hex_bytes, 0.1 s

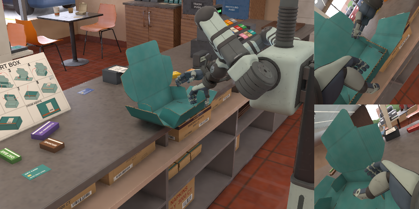R 116 596 1677, -53 20 -82, -79 21 57, 54, tips 12 6 104, 18 73 105, 3 73 106, -10 74 102. L 186 650 1537, 0 100 -1, 73 0 -69, 49, tips 13 -9 105, 18 -69 105, 4 -71 105, -10 -71 102. Base. Camera 1654, -1 39 92, 100 2 0

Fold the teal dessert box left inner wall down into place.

8027FD80480080080053C8008008008008008008008008008008008007F97E883E8008008009C08017E880280082780280082780180082A800800800800
